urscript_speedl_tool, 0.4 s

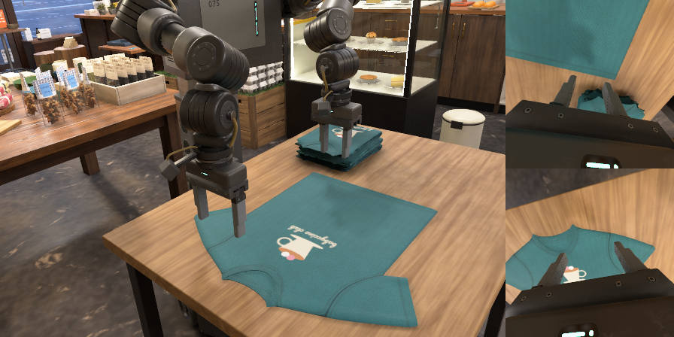R -84 414 639, 0 100 0, -74 0 67, 86. L 178 415 933, 0 100 0, -75 0 67, 49. Camera 509, -3 44 90, 100 6 0

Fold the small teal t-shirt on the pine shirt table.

speedl(in_tool([0.000, 0.002, 0.077, 0.00, 0.00, 0.00]), a=5) # right
rq_move(105) # right
speedl(in_tool([0.000, 0.002, 0.077, 0.00, 0.00, 0.00]), a=5) # left
rq_move(141) # left
